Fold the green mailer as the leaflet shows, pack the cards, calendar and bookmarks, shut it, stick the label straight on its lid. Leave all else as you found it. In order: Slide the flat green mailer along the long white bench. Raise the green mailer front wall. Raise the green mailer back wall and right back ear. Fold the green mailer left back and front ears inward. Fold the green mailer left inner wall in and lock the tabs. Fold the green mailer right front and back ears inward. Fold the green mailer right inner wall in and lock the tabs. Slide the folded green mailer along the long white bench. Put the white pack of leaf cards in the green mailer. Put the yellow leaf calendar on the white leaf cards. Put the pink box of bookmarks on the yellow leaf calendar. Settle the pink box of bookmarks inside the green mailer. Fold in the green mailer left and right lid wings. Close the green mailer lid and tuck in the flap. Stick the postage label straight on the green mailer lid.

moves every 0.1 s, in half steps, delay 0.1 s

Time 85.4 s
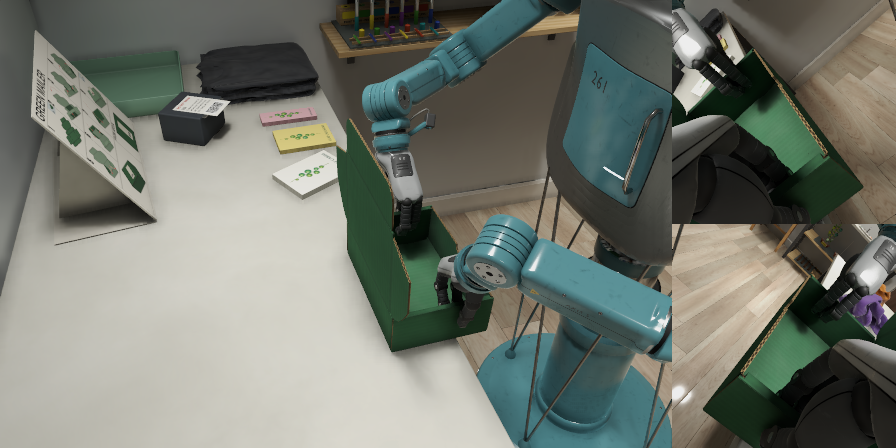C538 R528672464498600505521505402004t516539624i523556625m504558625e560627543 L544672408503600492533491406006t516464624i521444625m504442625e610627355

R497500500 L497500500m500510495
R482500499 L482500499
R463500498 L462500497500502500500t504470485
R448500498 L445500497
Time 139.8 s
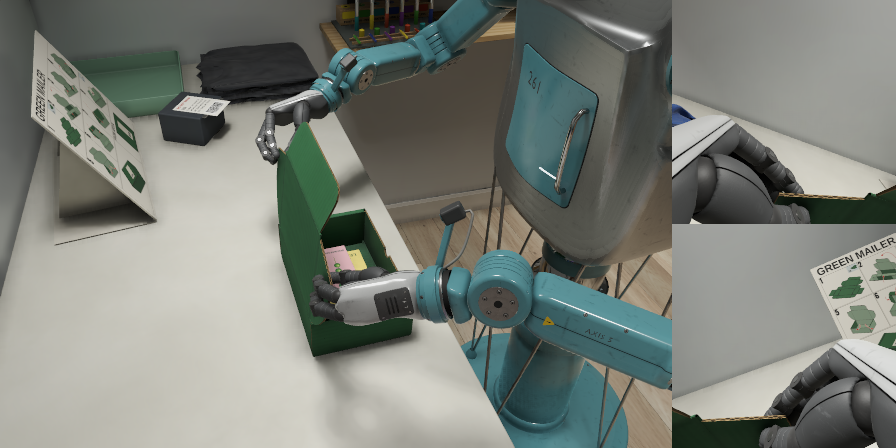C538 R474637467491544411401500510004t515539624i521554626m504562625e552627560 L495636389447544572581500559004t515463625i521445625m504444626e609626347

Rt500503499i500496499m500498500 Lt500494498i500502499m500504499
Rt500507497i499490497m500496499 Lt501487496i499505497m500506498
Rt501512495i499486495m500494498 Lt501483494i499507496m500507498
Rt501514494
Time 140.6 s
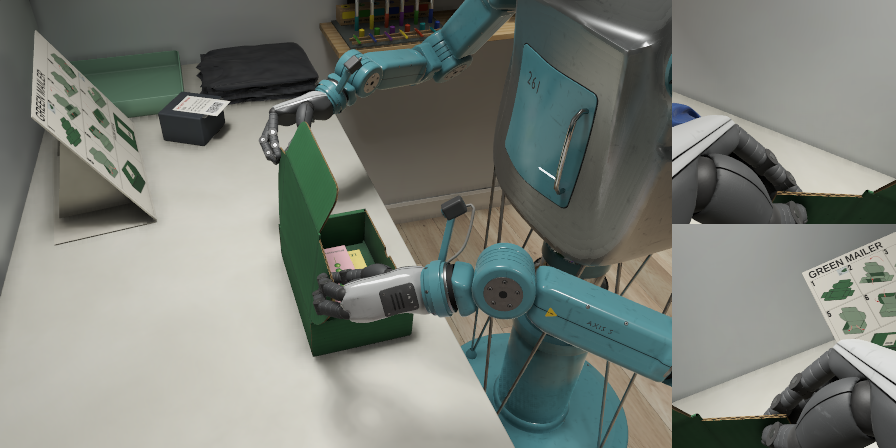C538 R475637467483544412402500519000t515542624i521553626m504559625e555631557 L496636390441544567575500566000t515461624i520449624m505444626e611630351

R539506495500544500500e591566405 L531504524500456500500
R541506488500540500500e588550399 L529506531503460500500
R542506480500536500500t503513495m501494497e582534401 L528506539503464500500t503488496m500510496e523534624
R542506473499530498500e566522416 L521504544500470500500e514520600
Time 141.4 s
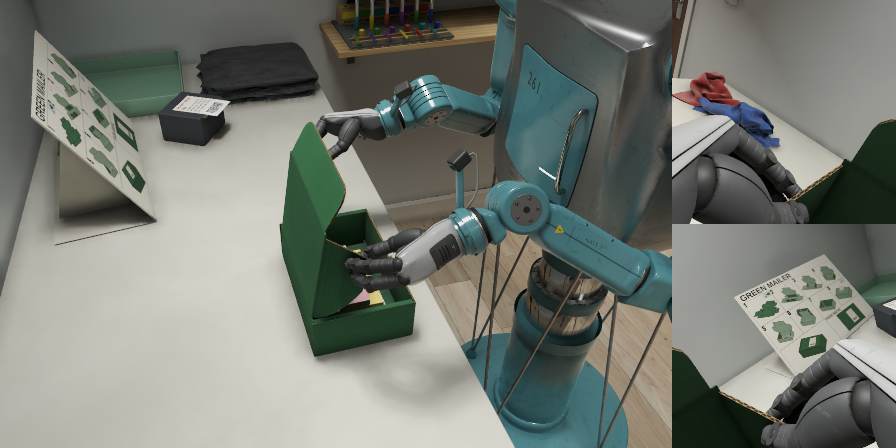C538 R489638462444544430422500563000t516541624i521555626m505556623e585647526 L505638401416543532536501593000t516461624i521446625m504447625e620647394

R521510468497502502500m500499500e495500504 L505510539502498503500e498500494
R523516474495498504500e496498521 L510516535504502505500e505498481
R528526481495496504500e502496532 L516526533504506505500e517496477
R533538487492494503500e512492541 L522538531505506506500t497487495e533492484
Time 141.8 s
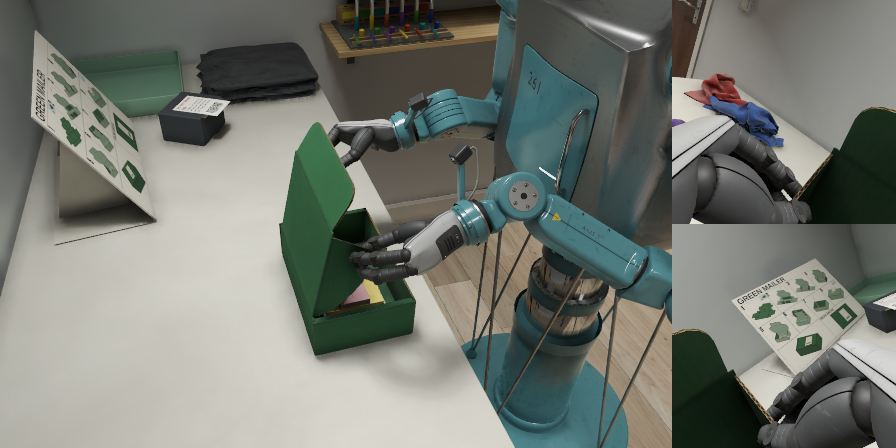C538 R493640459439540431425499566003t518540624i521558627m505556624e586647526 L507640406413540528531501595003t518461624i521442626m504445625e621647394

R537548492489494506500t498515494e529490538 L526548528506506511500e549490495
R538554496489494506500e540488529 L530552522507506512500
R534556499491494507500e541488524 L529556518506508511500
R527556502492494506500 L523556513505508509500
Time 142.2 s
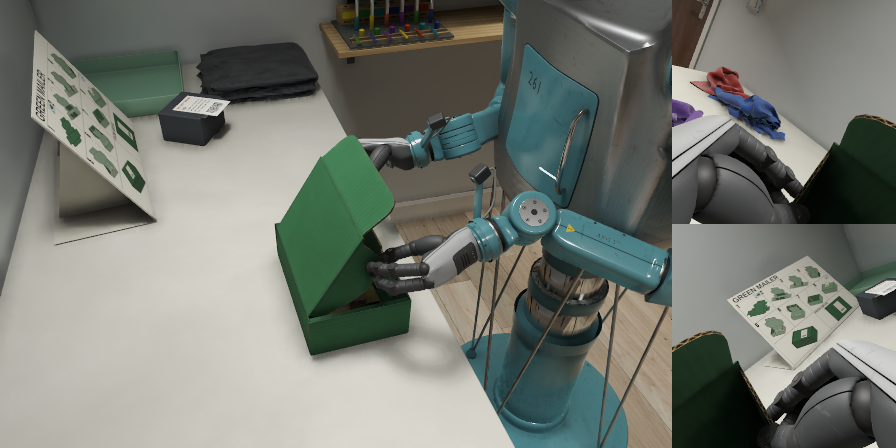C538 R500648459437532429425500566004t517539624i521560628m505556624e592645532 L514648409410532529531501595005t516463624i522441627m504444626e630645394

R519554505492494506500t498514495 L521554507506506508500
R510544510492494503500 L516544498505506506500
R507530512496494501500t500511496i499485495 L511532491t502485495i498514495e518494497
R503516508t501504499i500496499 L506518495i498514494
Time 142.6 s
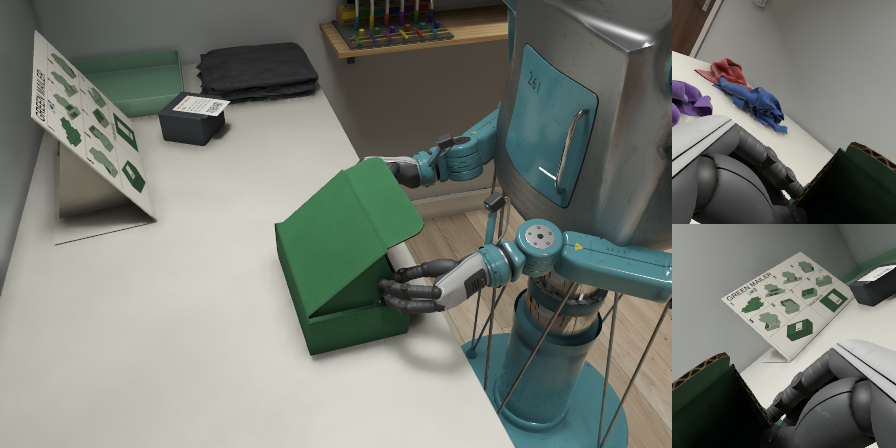C538 R503657462437525427424500565003t515539624i521558627m505556623e598643535 L517657409408525531533501595004t513463624i522444626m504444626e637643394

R501508502t502500500i500503500m500501500
Rt502499500i500504500m500501500
Rt501498500i500504500m500502500 L501504502
Rt501497500i500503500m500503500 L501504502500502500500
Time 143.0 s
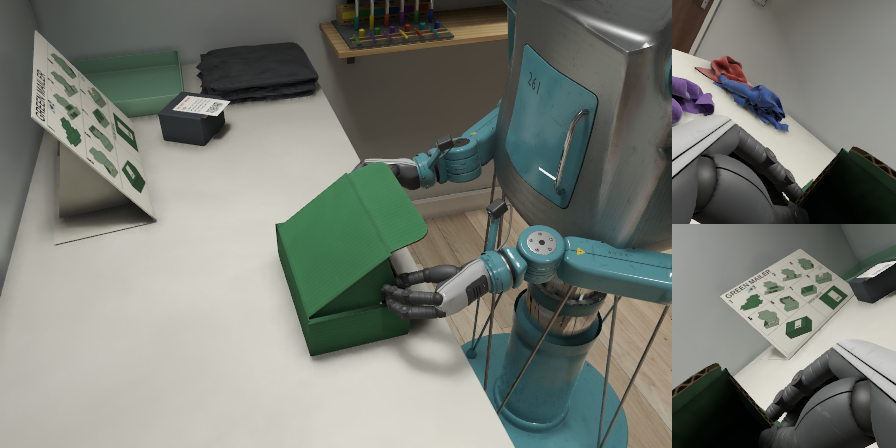C538 R503659463438525426423500564006t516538625i521561627m505557624e598643537 L518658408409525532533501594003t514464625i520446625m504446625e638642395

Rt500494500i499507500m500507501
Rt500491500i500507499m500512501
Rt499493500i500504499m500509501 Lt502483494i500510496m500505498
Ri500500499m500504501
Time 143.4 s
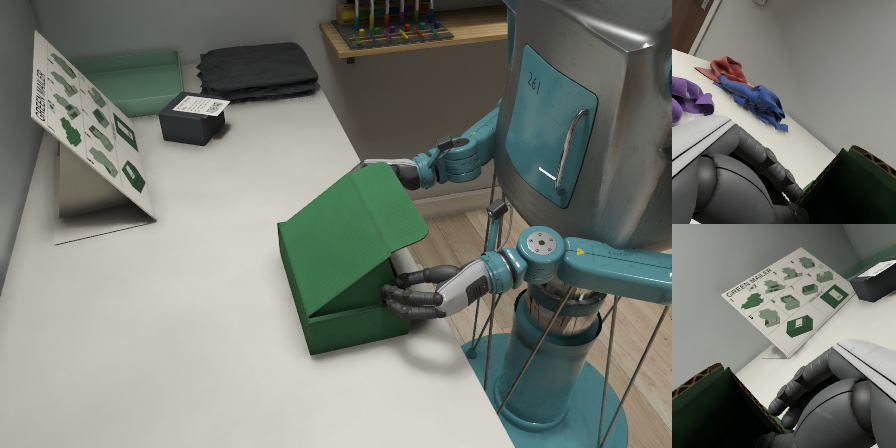C538 R504659463438525425423500564021t516531625i521567626m504566624e598643537 L518658408408525532533501594003t515464625i520446625m504446625e638642395

Rm500498501
hold
hold
Ri500499500
hold
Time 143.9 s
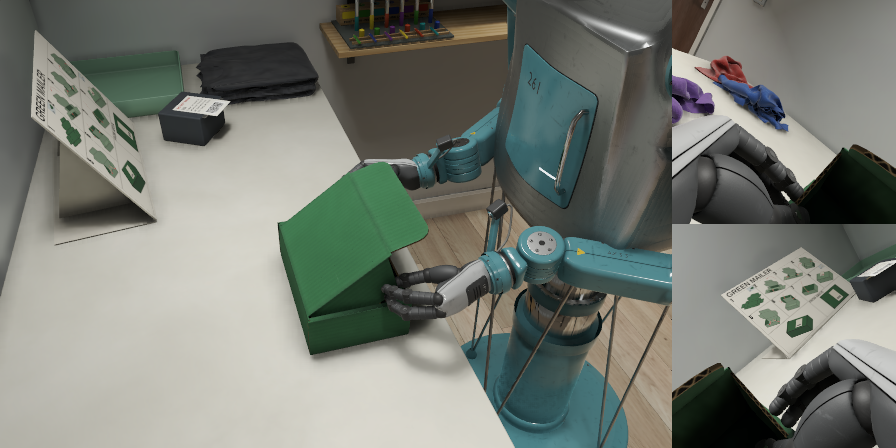C538 R503659463438525425423500564023t515528625i521566626m505566626e598643537 L518658408409525532533501594003t515464625i521446625m504446625e638642395

hold
R526494523502492499500t500495500i500504500m500505500
R546486546504482499500t500498500i500502500m500502500
R535472564504466499500t500493500i500507500m500507500
R506458564507452499500t500489500i500510500m500510500e455428641
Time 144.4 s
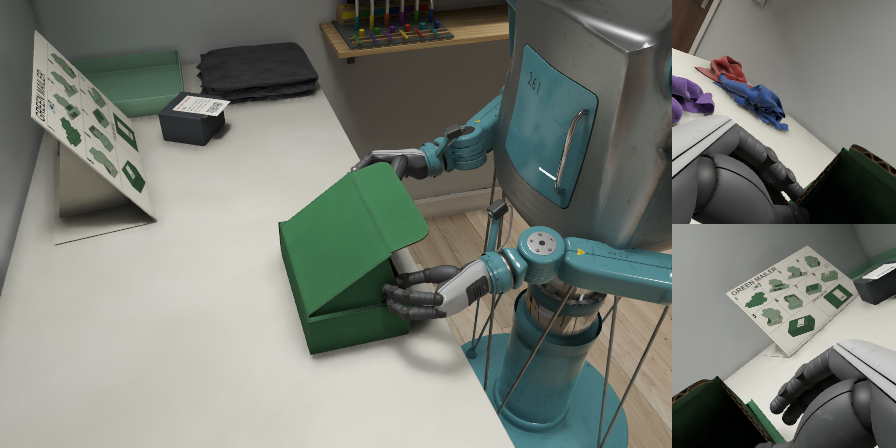C538 R510657469445527421418500557028t515525625i521568626m504569626e600639545 L518658408409525532533501594002t515463625i522446625m504446625e638642395

R483446543508442504500t500488500i500511500m500511500e424424627
R473442518506438508500e399426601
R466442506505438509500e378420584
R467444503505438506500e372412566
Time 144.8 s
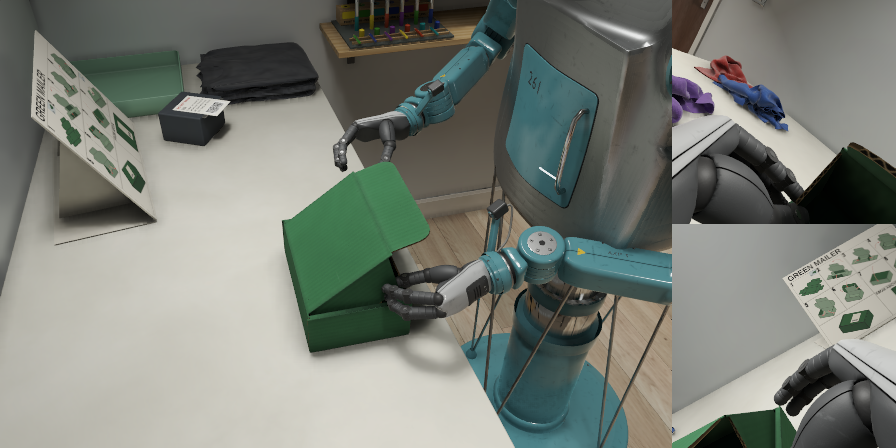C538 R508646476482530406402494517051t515514625i521579626m504580626e586624571 L518658408409525532533501594002t515463624i522446625m504446625e638642395

R472448494508446507500
R480454480507452509500
R492464461509464511500
R507478431510484513500
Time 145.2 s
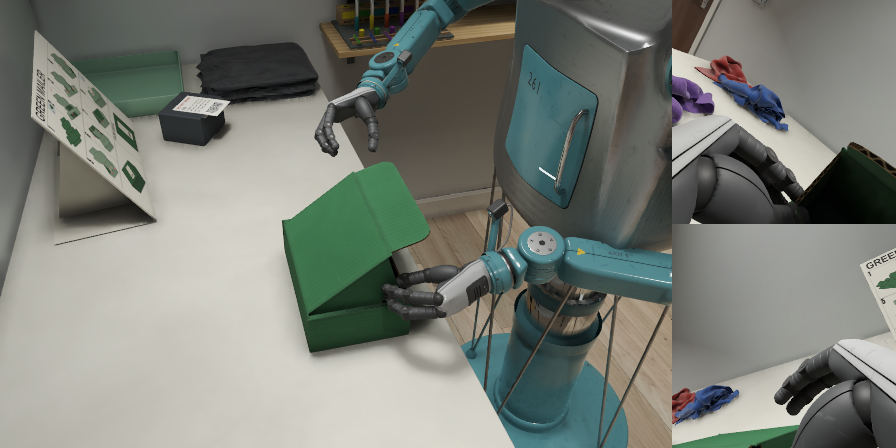C538 R504636473516535408403488479052t515513625i521580626m504580626e560607581 L518658408409525532533501594002t515463624i522446625m504446625e638642395

R522488404511498514500e422508462
R531492390512502516500e425532442
R534504393514502522500e439550431
R534526416512504531500e477568434
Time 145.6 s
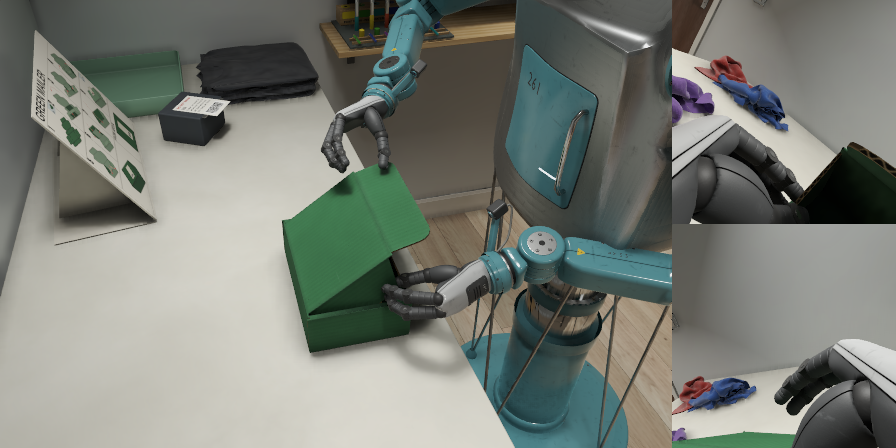C538 R509634453514544411405480475052t515513625i521580626m504580626e544607573 L518658408409525532533501594002t515463624i522446625m504446625e638643395

R530542447509506538500
R519546475505506536500
R507536492504504528500
R502524499502502516500t496498500
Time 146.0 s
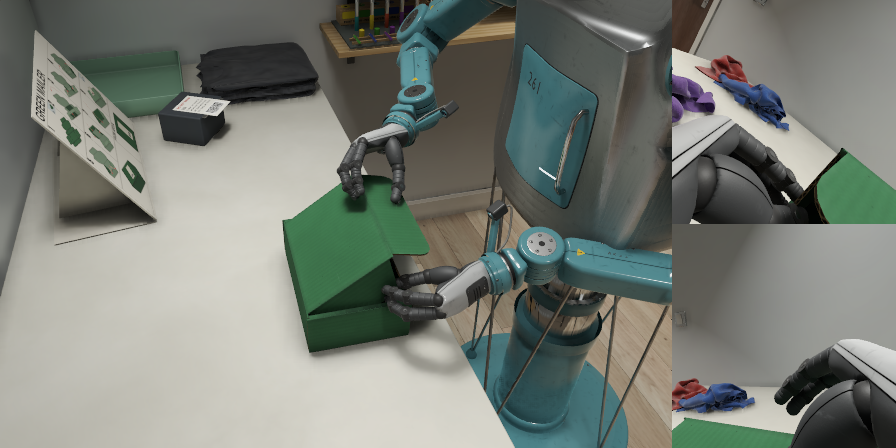C538 R513641443499551414412458476050t518515625i521580626m504580626e544621562 L518659408409525532533501594002t514463624i521446625m504446625e638642395

R498512501
Rt494496500 Lt504484494
hold
Rt493496500 Lt502489497i499507498m501503499
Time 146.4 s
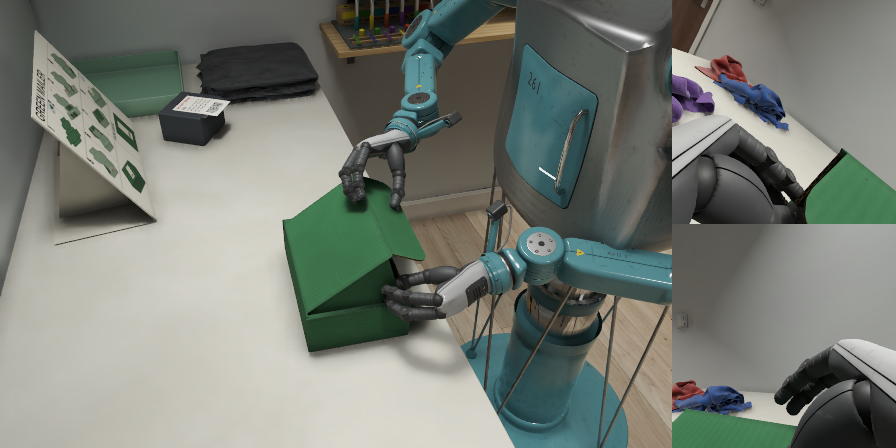C538 R513642443496551414414454476050t518516625i521580626m504580626e547623562 L518659408409525532533501594002t515463624i521446625m504446625e638642395

Rt493495499 Lt500498500i500502500m500501500
Rt493495499 Lt500501500i500499500m500499500
Rt493494499 Lt500501500m500498500
Rt493495500 Lt500501499i500498499m500497499
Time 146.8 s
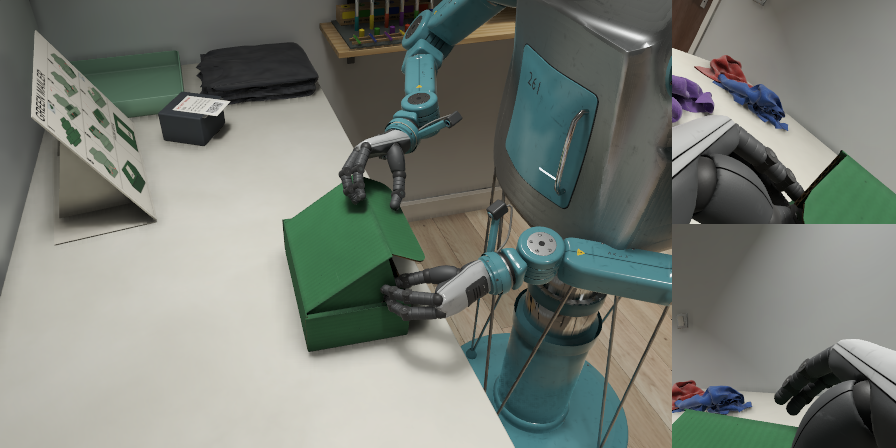C538 R513643443496551414414454476052t516513624i521580626m504580626e547624562 L518659408409525532533501594005t514465625i521444626m504446625e638642395

Lt500502500i500497500m500497500
Lt500506500i500492500m500492500
Rt495501500 Lt501508500i500491501m500491501
Rt495503500 Lt501505500i500493500
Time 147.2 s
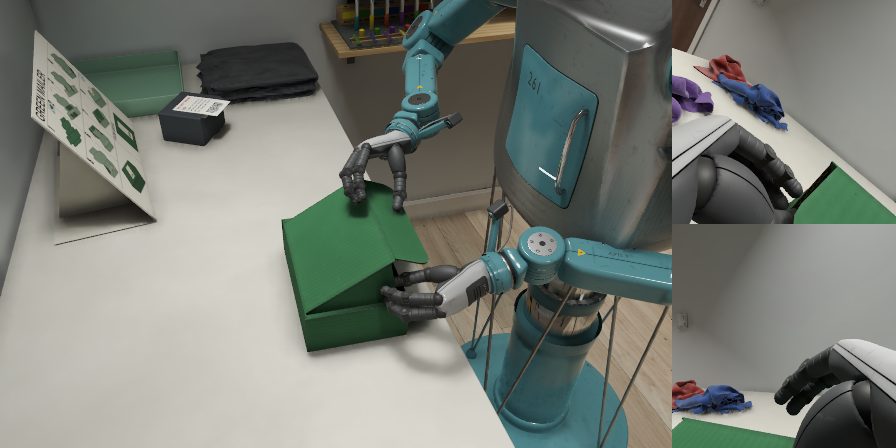C538 R514643443496551414414454476057t513509624i521580626m504580626e547624561 L518659408409525533534501594014t514469625i521439625m504440625e638642395

Rt497504500
hold
Rt498504500
Rt498504499 L509498495500504500500t500503500i500497500m500497500
Rt499504499 L541490484500518497500t500506500i500494500m500493500
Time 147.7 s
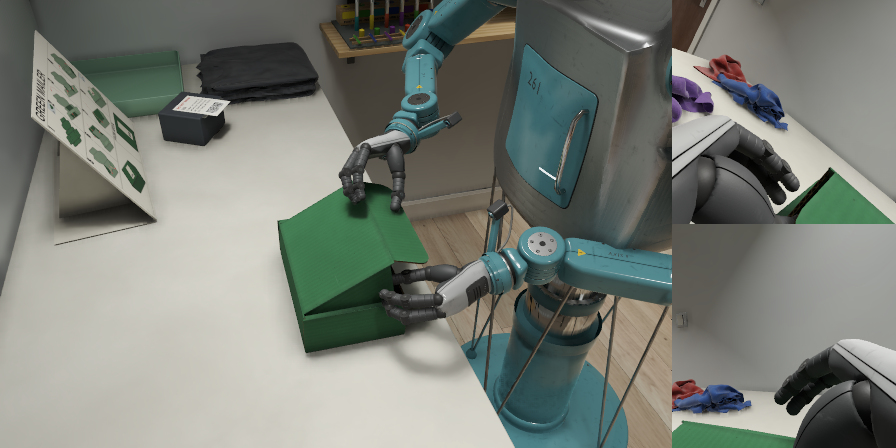C538 R513643444496551414414455476054t513511625i521580626m504580626e547624562 L518659408409525533534501594023t515472625i522434625m504435626e638642394

Rt499504499 L558482468495532491500t500503500i500498500m500497500
L538476451484540482500t500506500i500494500m500494500
Rt499502500 L500474444472544474500t500510500i500490500m500490500
L466478450463546468500t500515500i500485500m500485500
